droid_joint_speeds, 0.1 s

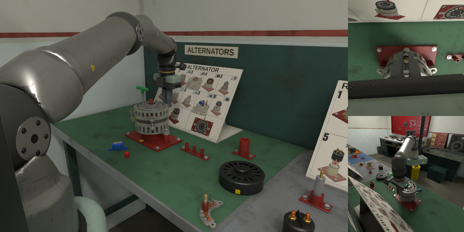R joints 31 68 -5 36 5 76 26, 655 -385 127, 0 0 -100, -86 -51 0, 9. Torso joints 547. Base. Camera -272 -118 404, 90 -29 -32, -31 -95 -1

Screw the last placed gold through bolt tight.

[0.06, -0.13, 0.20, 0.20, -0.19, -0.10, 1.66, 0.95, -0.015, 0.000, 0.000, 0.00]
